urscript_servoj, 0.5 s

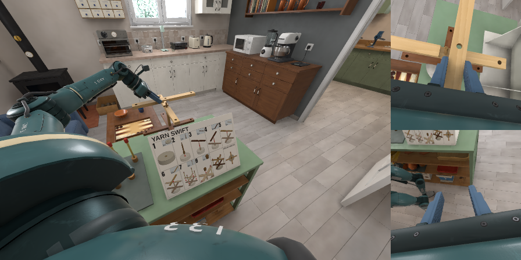R joints 65 64 -44 64 -62 99 -76, 500 -405 346, 12 73 -68, 99 -16 0, 48. L joints 55 80 -46 68 -68 68 -50, 513 558 305, 56 -34 -76, -51 -86 0, 29. Torso joints 435. Base. Head 34 40. Camera 100 47 622, 64 43 -64, 56 -83 0
servoj([1.1410, 1.1242, -0.7720, 1.1256, -1.0812, 1.7278, -1.3332]) # right
rq_move(145) # right
servoj([0.9546, 1.3987, -0.8018, 1.1859, -1.1944, 1.1929, -0.8689]) # left
rq_move(187) # left
set_torso([0.435])
set_base([0.000, 0.000, 0.0000])
set_head([0.5901, 0.6987])

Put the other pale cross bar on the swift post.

servoj([0.9862, 1.3511, -0.8009, 1.1112, -1.2385, 1.2167, -0.8847]) # left
rq_move(255) # left
set_base([0.000, 0.000, 0.0001])
set_head([0.5887, 0.6987])
